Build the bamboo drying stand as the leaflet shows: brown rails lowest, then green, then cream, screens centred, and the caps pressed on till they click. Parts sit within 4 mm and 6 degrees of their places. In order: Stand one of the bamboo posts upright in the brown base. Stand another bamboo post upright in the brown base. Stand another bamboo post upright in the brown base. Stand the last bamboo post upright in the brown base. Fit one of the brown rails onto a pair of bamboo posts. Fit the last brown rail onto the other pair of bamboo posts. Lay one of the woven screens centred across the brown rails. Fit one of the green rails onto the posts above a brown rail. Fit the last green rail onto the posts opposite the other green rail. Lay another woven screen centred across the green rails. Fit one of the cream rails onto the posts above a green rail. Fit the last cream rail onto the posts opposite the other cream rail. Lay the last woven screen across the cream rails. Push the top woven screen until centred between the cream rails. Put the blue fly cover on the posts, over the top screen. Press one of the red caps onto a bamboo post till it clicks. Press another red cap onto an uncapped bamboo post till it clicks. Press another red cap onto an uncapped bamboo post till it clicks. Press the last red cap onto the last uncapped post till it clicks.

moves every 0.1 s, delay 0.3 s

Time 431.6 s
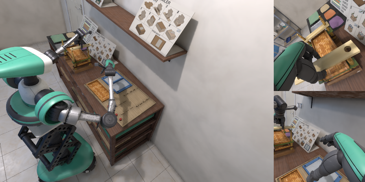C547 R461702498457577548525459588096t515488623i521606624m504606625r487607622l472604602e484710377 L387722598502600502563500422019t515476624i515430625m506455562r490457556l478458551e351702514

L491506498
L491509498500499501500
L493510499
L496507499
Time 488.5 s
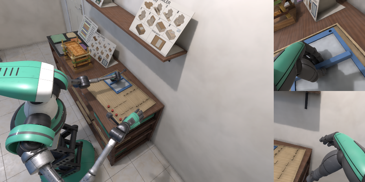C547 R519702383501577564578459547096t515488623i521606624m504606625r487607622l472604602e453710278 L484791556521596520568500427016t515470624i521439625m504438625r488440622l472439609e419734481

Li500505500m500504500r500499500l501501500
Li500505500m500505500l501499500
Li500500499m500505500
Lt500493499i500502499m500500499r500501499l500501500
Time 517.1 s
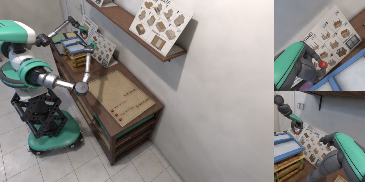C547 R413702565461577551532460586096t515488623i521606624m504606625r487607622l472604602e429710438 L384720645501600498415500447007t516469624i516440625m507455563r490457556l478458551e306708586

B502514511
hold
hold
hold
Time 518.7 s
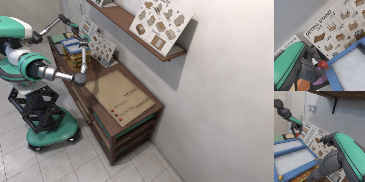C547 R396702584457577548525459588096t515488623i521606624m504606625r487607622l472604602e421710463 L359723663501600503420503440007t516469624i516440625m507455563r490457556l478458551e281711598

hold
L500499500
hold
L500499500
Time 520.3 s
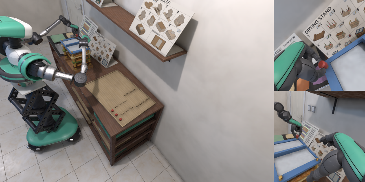C547 R396702584457577548525459588096t515488623i521606624m504606625r487607622l472604602e421710463 L359727664501600504420503439007t515469624i516440625m507455563r490457556l478458551e281713597

L500500500
hold
L500503500
L500505500
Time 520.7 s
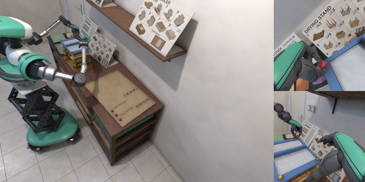C547 R396702584457577548525459588096t515488623i521606624m504606625r487607622l472604602e421710463 L359728664501600504420503439007t515469624i516440625m507455563r490457556l478458551e280713597

L500507500
L500506500
Lt502489497
Lt502487496i502512496
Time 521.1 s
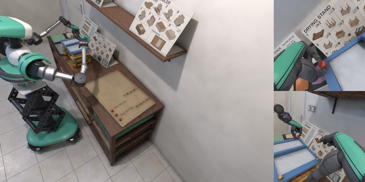C547 R396702584457577548525459588096t515488623i521606624m504606625r487607622l472604602e421710463 L359729664501600504420503439007t515469624i516440625m507455563r490457556l478458551e280714597

L500501500499500500500t502484495i502514495
L500499500t502483494i503516494
L500497500t502481493i503518493
L500495500t502483495i503516495
Lt501491497i501509497
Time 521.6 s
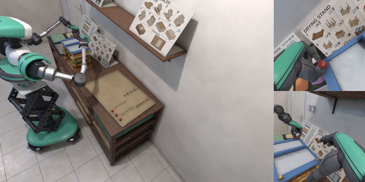C547 R396702584457577548525459588096t515488623i521606624m504606625r487607622l472604602e421710463 L359730664501600504420503439006t515469624i516440625m507455563r490457556l478458551e280714597

Lt502488496i502512496
Lt502486495i502514495
Lt503483494i503516494
Lt502480493i503519493
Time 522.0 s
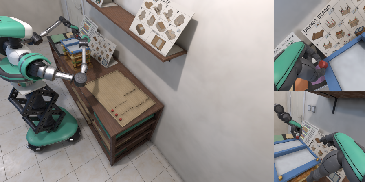C547 R396702584457577548525459588096t515488623i521606624m504606625r487607622l472604602e421710463 L359729664501600503420503439006t515468624i516440625m507455563r490457556l478458551e280714597

L499500500t503479492i504520492
L499501500t502484495i503515495
L499501499t501495499i501505499
Lt500501500i499499500
Lt500501500i499499500
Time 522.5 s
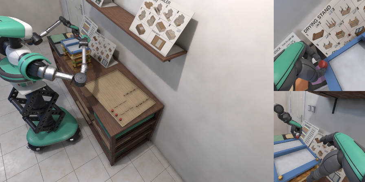C547 R396702584457577548525459588096t515488623i521606624m504606625r487607622l472604602e421710463 L359729664501600503420503439005t515468623i516441625m507455563r490457556l478458551e280714597

L500500500t500502500i499498500
Lt500502500i499498500
Lt500506500i499493499m500500502r500501501l500501501
Lt500508500i499491499r500501502
Lt500506501m500501507r500502506l500501504
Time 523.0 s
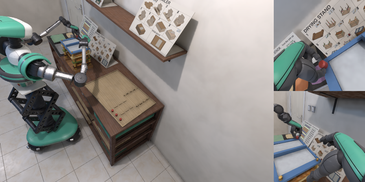C547 R396702584457577548525459588096t515488623i521606624m504606625r487607622l472604602e421710463 L359730664501600503420503439009t515471624i516438626m507455563r490457556l478458551e280714597

Lt500502500i500496500m500500506r500501504l501501504
L500498500m499500506r500501503l501501506
L500491500t500499500m499500505r500502503
L500482500m500501504r500502503l500501504
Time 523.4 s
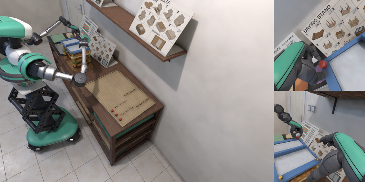C547 R396702584457577548525459588096t515488623i521606624m504606625r487607622l472604602e421710463 L359730664501600503420503439020t515478624i515430625m507456565r490459558l478459552e280714597

L500478499r500501503l500500502
L500478499
L500486500m500500501r500499501l501500501
Lr500499501
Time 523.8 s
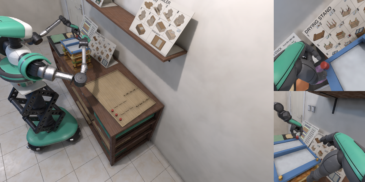C547 R396702584457577548525459588096t515488623i521606624m504606625r487607622l472604602e421710463 L359726664501600503420503439020t515477624i516429625m506456573r490461563l479461558e281712597

Lr500499501
Lr500499501
hold
hold
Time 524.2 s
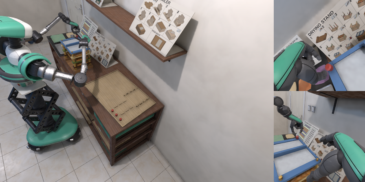C547 R396702584457577548525459588096t515488623i521606624m504606625r487607622l472604602e421710463 L359720664501600503420503439020t515477624i516429625m506457574r490460565l479461560e282709598

B500498497
B499489485
L500499499 B498476469
B497464454
B495455443
B494449434
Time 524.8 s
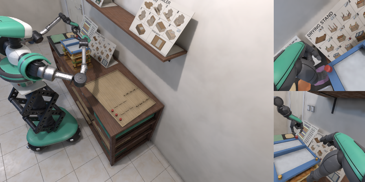C547 R398702582458577548526460588096t515488623i521606624m504606625r487607622l472604602e421710460 L362721663502600503420503441020t515477624i516429625m506457574r490460566l479461560e285709597

B493447431
B494449432
B494453439
B496461449
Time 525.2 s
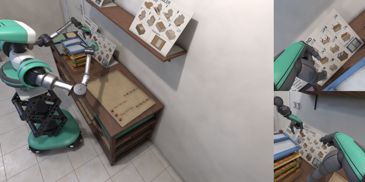C547 R421702558464577553537460584096t515488623i521606624m504606625r487607622l472604602e427710429 L395721643502600503412503452020t515477624i516429625m506457574r490460566l479461560e314709586

B497471463
B499484479
B501491488
B505486482
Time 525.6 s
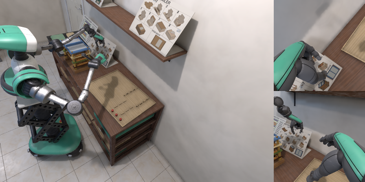C547 R447702516476577560553459574096t515488623i521606624m504606625r487607622l472604602e428710394 L439720604502600503405502470020t515477624i516429625m506457574r490460566l479461560e343709568

B508473466
B511460450
B514451438
B515445431
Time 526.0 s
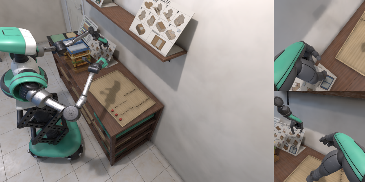C547 R451701506480577560557459571096t515488623i521606624m504606625r487607622l472604602e428710383 L449720594503600502403503475020t515477624i516429625m506457574r490460566l479461560e353709562

B514444430
B513448435
B512456444
L497499502 B510467457
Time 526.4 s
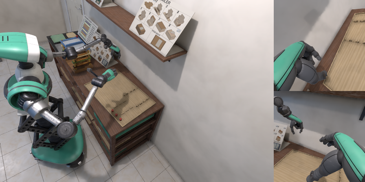C547 R471702474488577563567459562096t515488623i521606624m504606625r487607622l472604602e428710353 L480720562502600502401503489020t515477624i516429625m506457574r490460566l479461560e384709542

B506480474
hold
hold
hold
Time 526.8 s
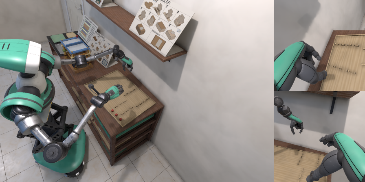C547 R485702433499577564577459550096t515488623i521606624m504606625r487607622l472604602e423710324 L510720518503600502400502507020t515477624i516429625m506457574r490460566l479461560e410709518

hold
hold
hold
hold
